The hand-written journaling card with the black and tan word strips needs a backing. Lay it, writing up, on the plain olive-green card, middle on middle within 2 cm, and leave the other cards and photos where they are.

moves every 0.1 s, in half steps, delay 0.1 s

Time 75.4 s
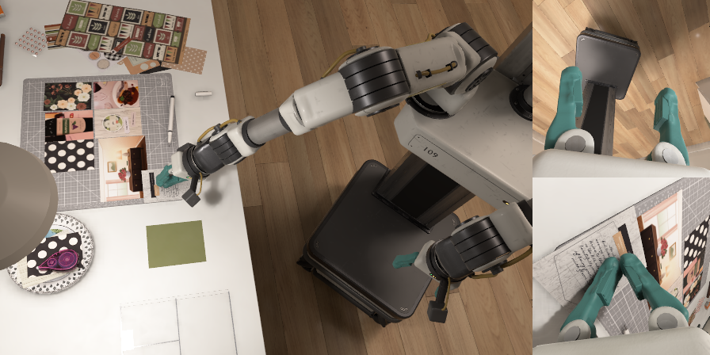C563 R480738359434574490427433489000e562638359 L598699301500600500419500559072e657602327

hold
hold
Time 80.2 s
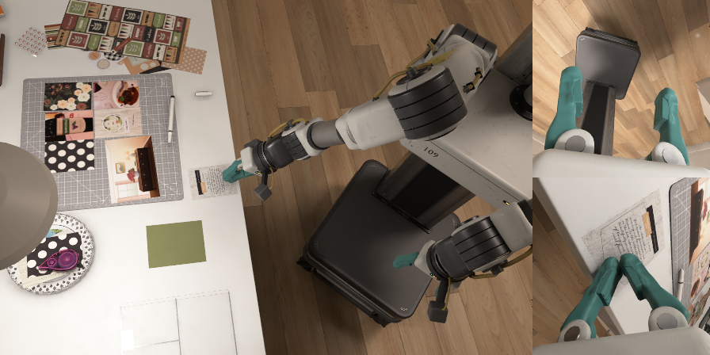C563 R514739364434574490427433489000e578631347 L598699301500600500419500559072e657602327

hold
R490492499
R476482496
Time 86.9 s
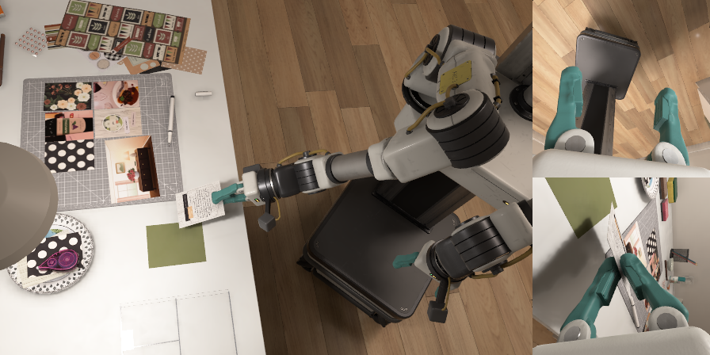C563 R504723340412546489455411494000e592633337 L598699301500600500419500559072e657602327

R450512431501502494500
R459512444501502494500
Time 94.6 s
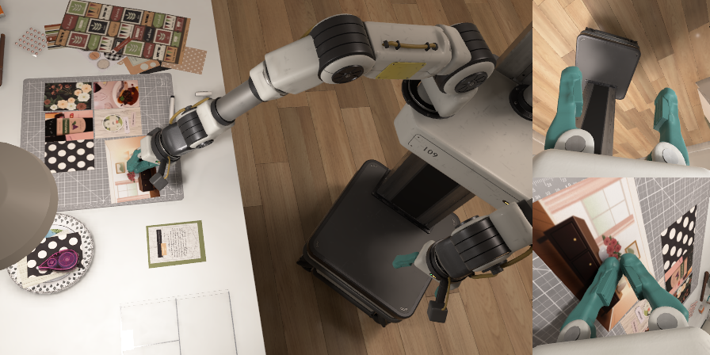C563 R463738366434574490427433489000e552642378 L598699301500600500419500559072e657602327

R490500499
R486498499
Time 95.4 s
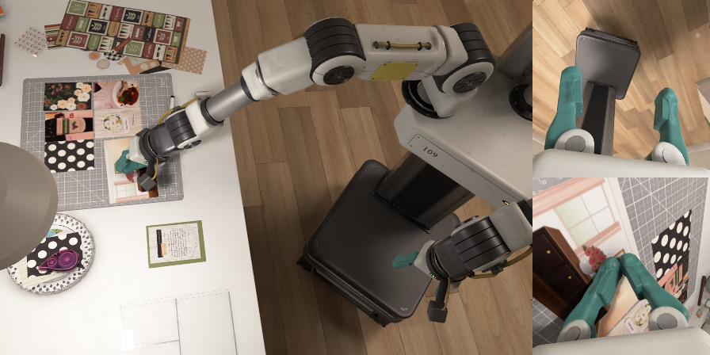C563 R457738366434574490426433489000e550648381 L598699301500600500419500559072e657602327

R498496500
hold
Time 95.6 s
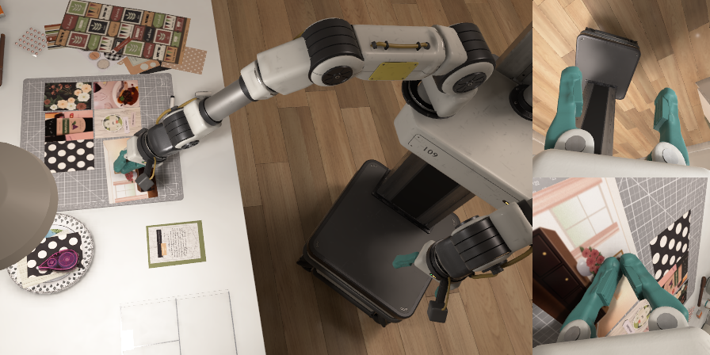C563 R456738366434574490427433489000e550649381 L598699301500600500419500559072e657602327

hold
hold
R494498499
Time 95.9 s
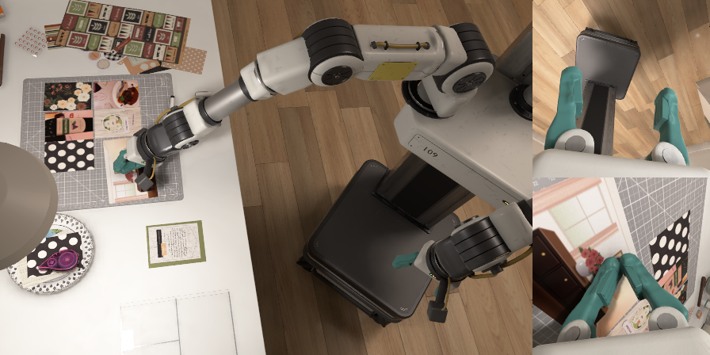C563 R456738366434574490427433489000e550649381 L598699301500600500419500559072e657602327

R486498499
R482498498
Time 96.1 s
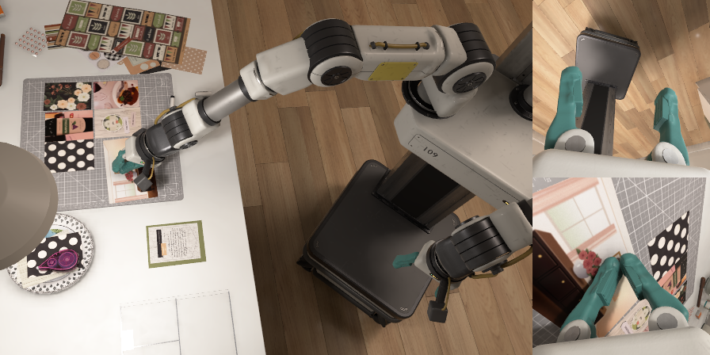C563 R455738366434574490427433489000e550649381 L598699301500600500419500559072e657602327

R482498498
R482498500
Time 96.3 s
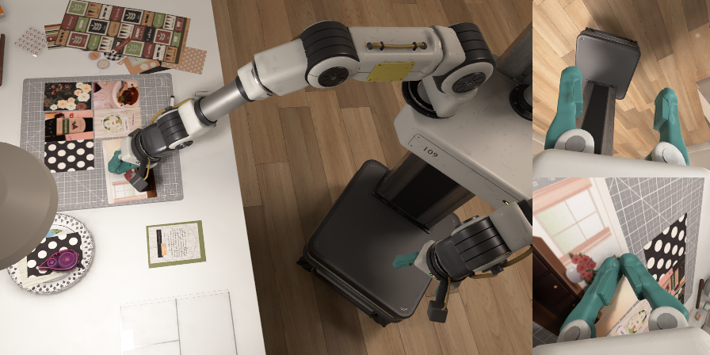C563 R453738365434574490427433489000e549653382 L598699301500600500419500559072e657602327

R484498500
R490498501
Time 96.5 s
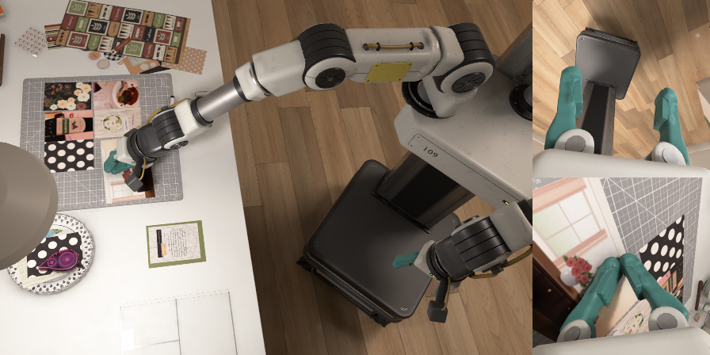C563 R451738365434574490426433489000e549655383 L598699301500600500419500559072e657602327

hold
hold
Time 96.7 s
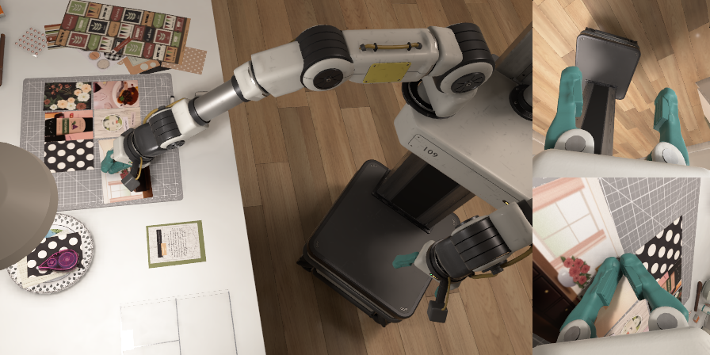C563 R450738365434574490426433489000e549656384 L598699301500600500419500559072e657602327

R502486500
R504472500500500500520
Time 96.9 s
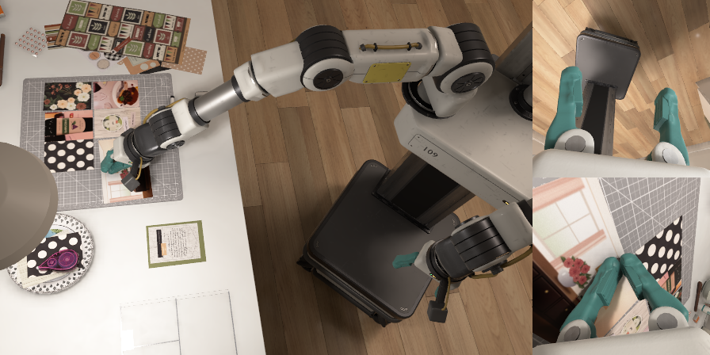C563 R450738365434574490427433489000e549655384 L598699301500600500419500559072e657602327

R514454501
R524442502500500500540
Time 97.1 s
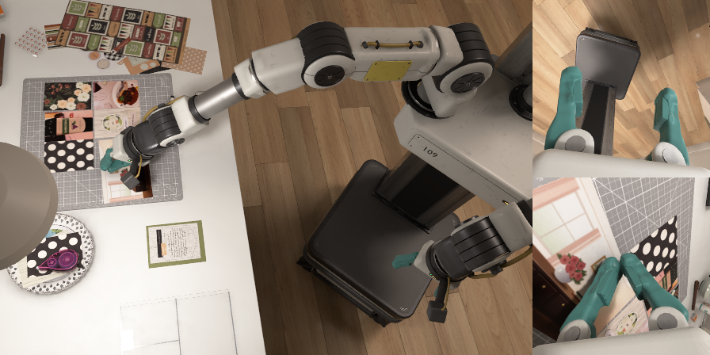C563 R451734365434574490426433489000e549651384 L598699301500600500419500559072e657602327

R536432503500500500540
R544430506500500500540
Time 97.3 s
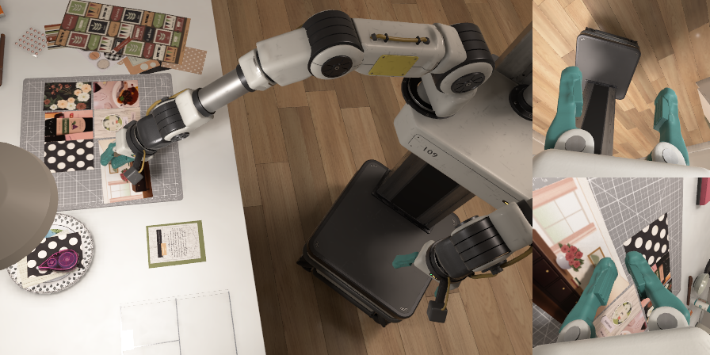C563 R454727366434574490427433489034e551643383 L598699301500600500419500559072e657602327

R540440506500500500538
R530454503
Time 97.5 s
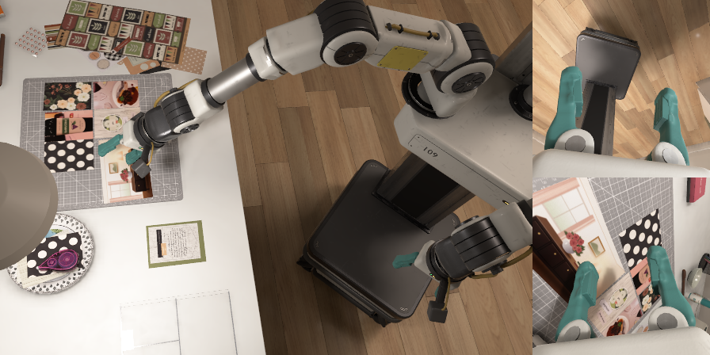C563 R457722366433574490427433489054e552638383 L598699301500600500419500559072e657602327

R518474502
hold
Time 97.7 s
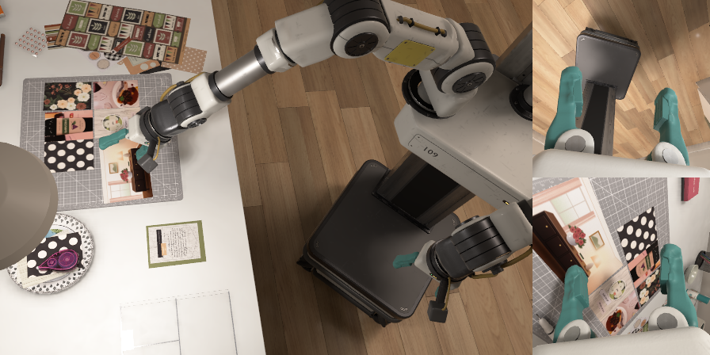C563 R460718367434574490427433489072e555632383 L598699301500600500419500559072e657602327

hold
hold
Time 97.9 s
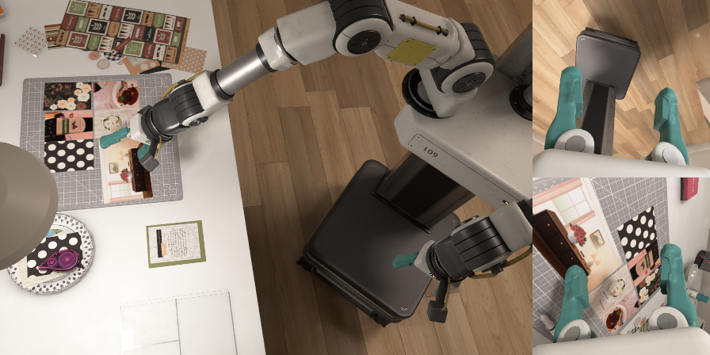C563 R460718367434574490427433489072e555631383 L598699301500600500419500559072e657602327

hold
hold
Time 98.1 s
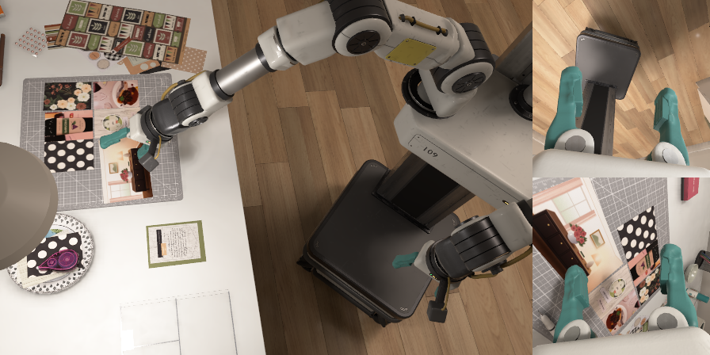C563 R460718367434574490426433489072e555631383 L598699301500600500419500559072e657602327

hold
hold
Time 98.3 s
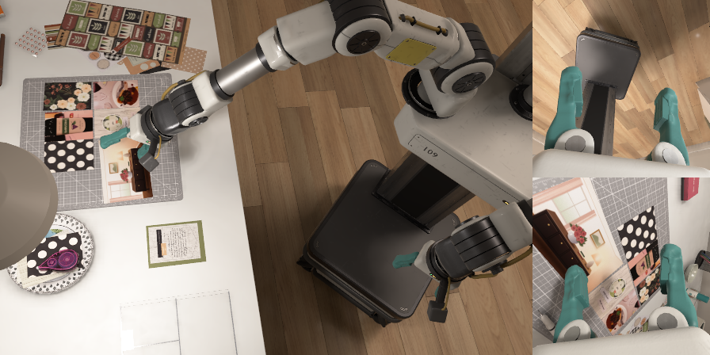C563 R460718367434574490426433489072e555631383 L598699301500600500419500559072e657602327

hold
hold
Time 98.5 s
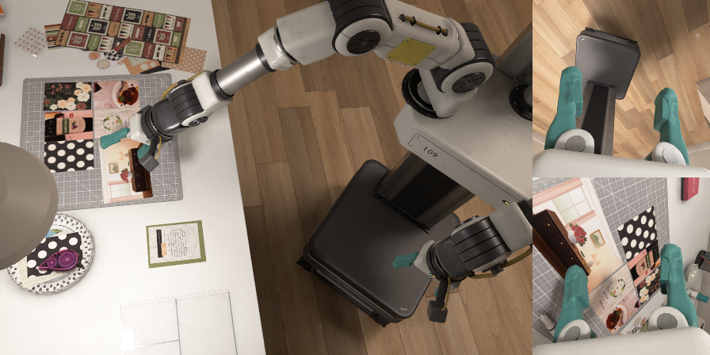C563 R460718367434574490426433489072e555631383 L598699301500600500419500559072e657602327

done
